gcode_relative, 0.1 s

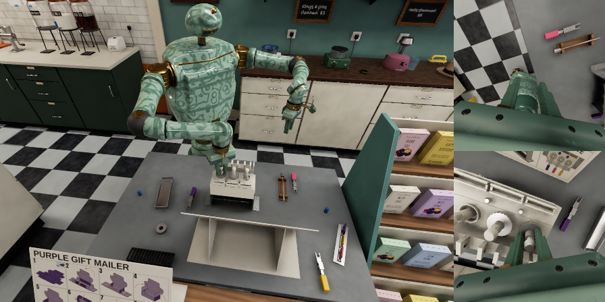R 473 -201 177, 0 0 -100, -22 -98 0, 21. L 491 199 238, 0 -1 -100, 25 -97 0, 34. Base. Camera 1006 -582 858, -60 46 -66, 61 80 1

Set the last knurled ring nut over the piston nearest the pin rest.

T1 G91 G1 X-0.4 Y0.2 Z2.1 A0.0 B0.0 C-0.2 S47.1
